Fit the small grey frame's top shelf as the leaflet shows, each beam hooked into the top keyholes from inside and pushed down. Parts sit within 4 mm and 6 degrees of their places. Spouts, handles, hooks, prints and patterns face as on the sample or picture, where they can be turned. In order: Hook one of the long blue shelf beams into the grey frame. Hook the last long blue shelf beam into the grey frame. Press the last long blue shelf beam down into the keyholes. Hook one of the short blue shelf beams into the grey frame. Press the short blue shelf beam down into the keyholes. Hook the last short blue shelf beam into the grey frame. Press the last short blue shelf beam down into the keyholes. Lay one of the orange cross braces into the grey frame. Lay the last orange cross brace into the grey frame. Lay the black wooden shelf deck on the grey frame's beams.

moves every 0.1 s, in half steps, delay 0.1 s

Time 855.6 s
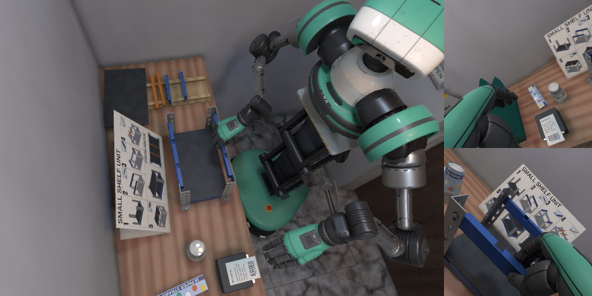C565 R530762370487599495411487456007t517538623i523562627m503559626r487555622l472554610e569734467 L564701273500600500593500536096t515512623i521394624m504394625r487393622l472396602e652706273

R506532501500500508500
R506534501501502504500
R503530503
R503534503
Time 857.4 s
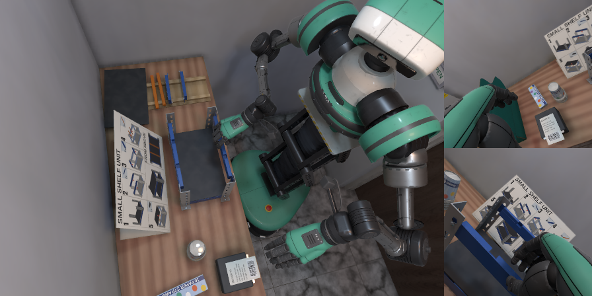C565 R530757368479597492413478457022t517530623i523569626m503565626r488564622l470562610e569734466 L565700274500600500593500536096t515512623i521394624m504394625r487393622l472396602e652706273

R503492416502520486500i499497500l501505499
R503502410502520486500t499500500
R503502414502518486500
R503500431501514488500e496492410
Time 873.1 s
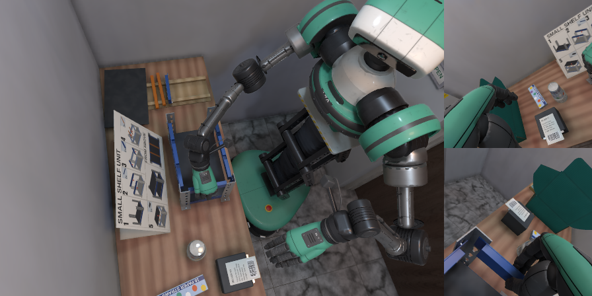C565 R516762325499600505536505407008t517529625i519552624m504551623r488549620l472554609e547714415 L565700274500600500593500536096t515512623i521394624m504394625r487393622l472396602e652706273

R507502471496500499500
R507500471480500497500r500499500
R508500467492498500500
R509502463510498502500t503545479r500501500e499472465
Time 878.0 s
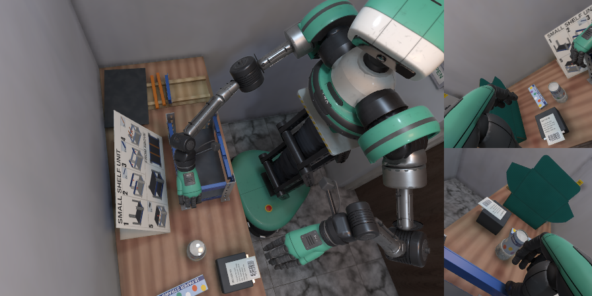C565 R504757318503600493523492403027t515526625i521568625m504568625r488568621l472570609e543705411 L564700273500600500593500536096t515512623i521394624m504394625r487393622l472396602e652706273

hold
R499474498
R497448503500502500500e482484520
R493428527500510500500
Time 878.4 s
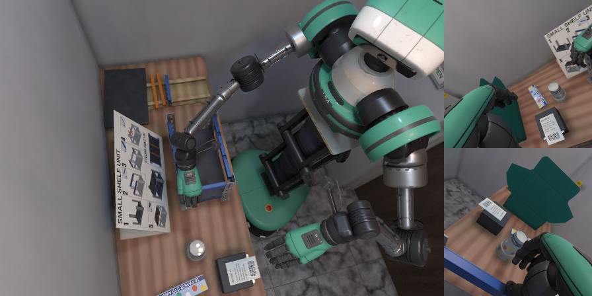C565 R504755319503600493523492403027t515526625i521568625m504568625r488568621l472570609e543705412 L564700274500600500593500536096t515512623i521394624m504394625r487393622l472396602e652706273

R487426557500518500500
R481450584502526500500
R474480603502530499500
R472498610502534499500
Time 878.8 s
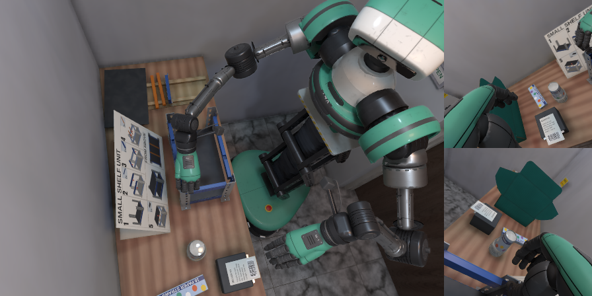C565 R501742329501600493512493401027t515526625i521568625m504568625r488568621l472570609e538705427 L565700274500600500593500536096t515512623i521394624m504394625r487393622l472396602e652706273

R472500610502534499500
R472500608502534499500
R472500608502534499500
R474500609502534499500
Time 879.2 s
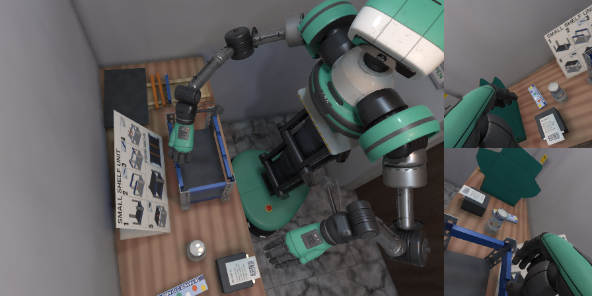C565 R495741352500600494487494401027t515526625i521568625m504568625r488568621l472570609e539708450 L564700274500600500593500536096t515512623i521394624m504394625r487393622l472396602e652706273

R474500609502534499500e522488590
R472500610502534499500
R472500610502534499500
R472502608502534499500
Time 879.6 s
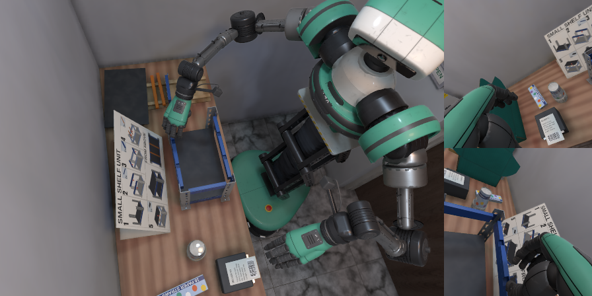C565 R489741375499600495462495408027t515526625i521568625m504568625r488568621l472570609e543707469 L564700274500600500593500536096t515512623i521394624m504394625r487393622l472396602e652706273

R472504608502534499500
R472508608502534499500
R474514609502534499500
R475520607502534499500
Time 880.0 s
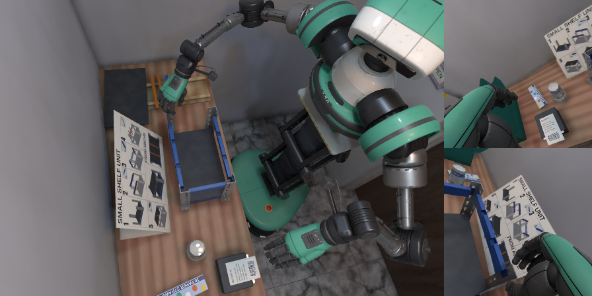C565 R483742399499600497440497420027t515526625i521568625m504568625r488568621l472570609e551702484 L564700274500600500593500536096t515512623i521394624m504394625r487393622l472396602e652706273

R473526605502532499500
R472534602502532499500
R474542601502532499500
R476554595502530499500e524478527
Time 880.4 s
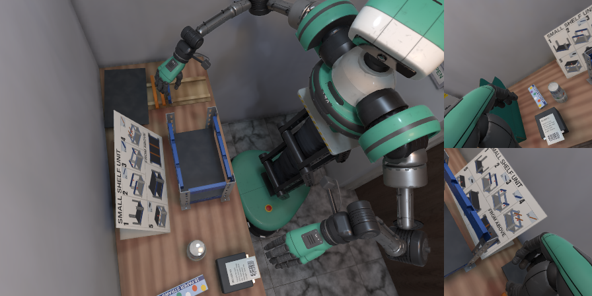C565 R477748421500600498422499437027t515526625i521568625m504568625r488568621l472570609e558697494 L564700274500600500593500536096t515512623i521394624m504394625r487393622l472396602e652706273

R477562589502526500500
R479572583502524500500
R480580577502522499500
R483588568500518498500
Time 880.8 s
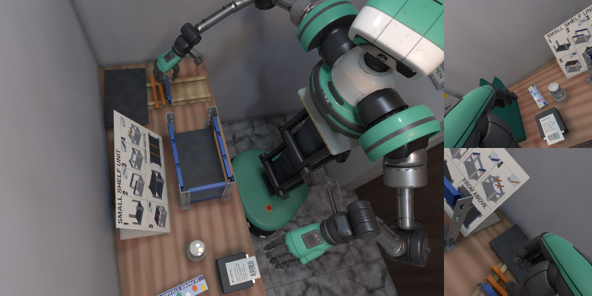C565 R472761440500600500411500454027t515526625i521568625m504568625r488568621l472570609e562694498 L564700274500600500593500536096t515512623i521394624m504394625r487393622l472396602e652706273

R485592558500514500500
R489590545500508500500
R492582531502504500500
R495566519
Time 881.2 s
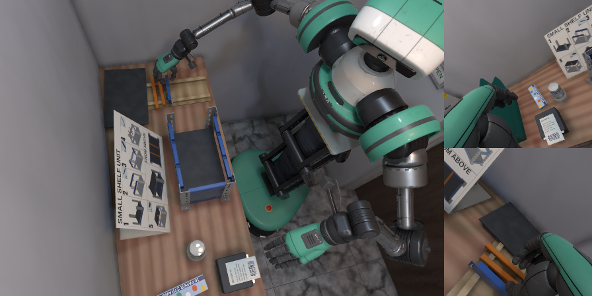C565 R469780453501600499407501464027t515526625i521568625m504568625r488568621l472570609e562701496 L564700274500600500593500536096t515512623i521394624m504394625r487393622l472396602e652706273

R497548512
R499524506
R500508502
hold
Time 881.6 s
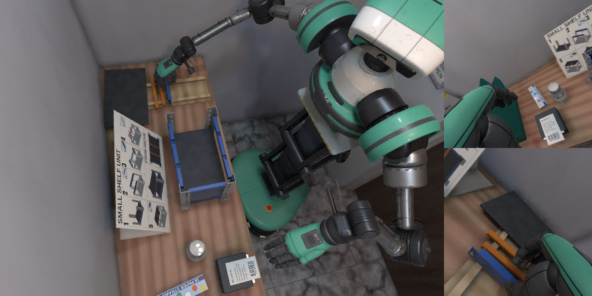C565 R468791456501600500407501464027t515526625i521568625m504568625r488568621l472570609e562706492 L564700274500600500593500536096t515512623i521394624m504394625r487393622l472396602e652706273

hold
R500520498500502500500
R502538499
R502542499498500500500
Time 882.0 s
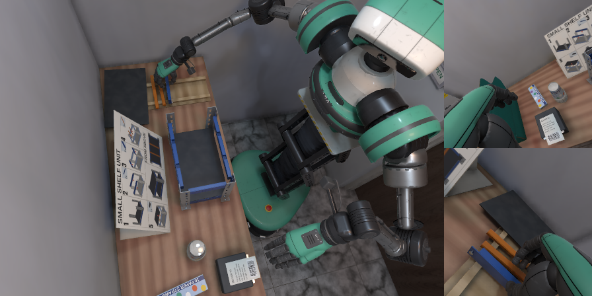C565 R468792456501600500406501465027t515526625i521568625m504568625r488568621l472570609e561707492 L564700274500600500593500536096t515512623i521394624m504394625r487393622l472396602e652706273

R502530500
R502516500
hold
hold
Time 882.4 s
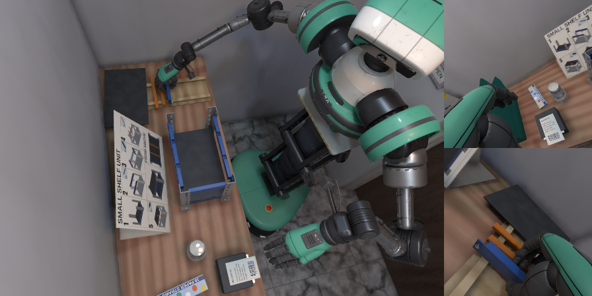C565 R469799456501600499406501465027t515526625i521568625m504568625r488568621l472570609e561711489 L564700274500600500593500536096t515512623i521394624m504394625r487393622l472396602e652706273

Rt500503500i500497500m500498500r500498500l500497500
Rt500506500i500495500m500495500r500496500l500495500
Ri500495500l500495500
Rt500505500i500495500m500495500r500496500l500495500
Rt500505500i500495500m500495500r500496500l500495500
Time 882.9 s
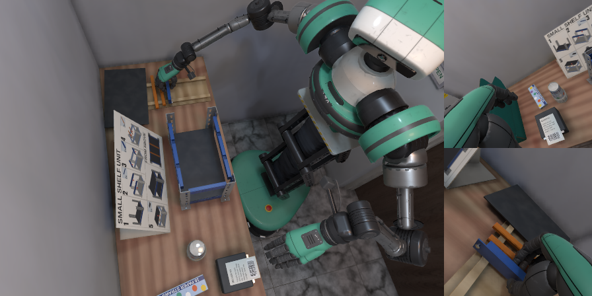C565 R469799456501600500406501465018t515531625i521563625m504564625r488565621l472566609e561711489 L564700274500600500593500536096t515512623i521394624m504394625r487393622l472396602e652706273

Rt500505500i500495500m500495500r500496500l500495500
Rt500500499i500499500m500495500r500496500l500495500
Rm500495500r500496500l501495500
Rt501509497i500494498m500499499r500494500l501495500
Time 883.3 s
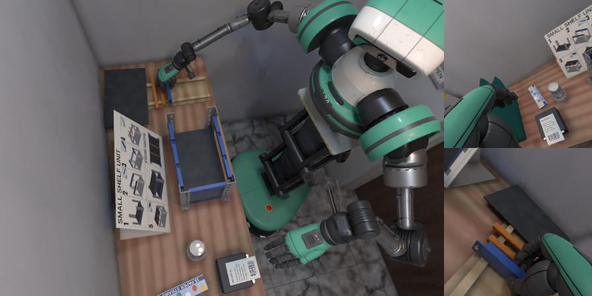C565 R469799456501600500406501465012t515533625i521560626m504559625r488560621l472560609e561711489 L564700274500600500593500536096t515512623i521394624m504394625r487393622l472396602e652706273

Rt502525492i499487496m500497498r500494500
Rt504536484i499481492m500494496
Rt505538481i499478490m501491495r501495498
R500496500t504536482m501490495r501493497
